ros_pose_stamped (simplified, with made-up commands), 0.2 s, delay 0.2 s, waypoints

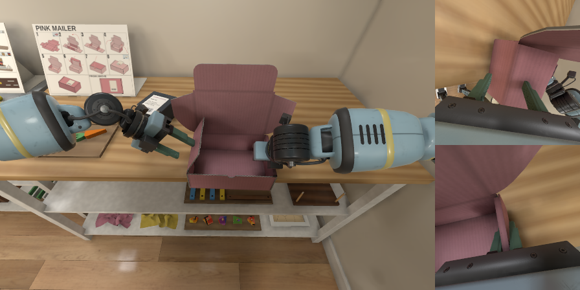R 561 -155 27, 53 -2 -85, -4 -100 0, 9. L 537 100 93, 7 -72 -69, -2 -69 72, 66. Base. Head 0 47. Camera 200 1 468, 68 0 -73, 0 -100 0
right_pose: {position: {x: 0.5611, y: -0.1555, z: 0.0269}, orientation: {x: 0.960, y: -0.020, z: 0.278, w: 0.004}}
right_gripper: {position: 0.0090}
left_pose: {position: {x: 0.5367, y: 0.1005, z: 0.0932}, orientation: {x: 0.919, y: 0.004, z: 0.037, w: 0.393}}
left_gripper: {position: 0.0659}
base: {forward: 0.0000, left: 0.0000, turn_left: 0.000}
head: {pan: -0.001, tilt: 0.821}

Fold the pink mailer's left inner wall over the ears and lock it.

right_pose: {position: {x: 0.5627, y: -0.1581, z: 0.0139}, orientation: {x: 0.957, y: -0.019, z: 0.288, w: 0.004}}
right_gripper: {position: 0.0004}
left_pose: {position: {x: 0.5371, y: 0.0719, z: 0.0747}, orientation: {x: 0.965, y: 0.001, z: 0.052, w: 0.256}}
left_gripper: {position: 0.0579}
base: {forward: -0.0001, left: -0.0003, turn_left: 0.000}
head: {pan: -0.015, tilt: 0.808}
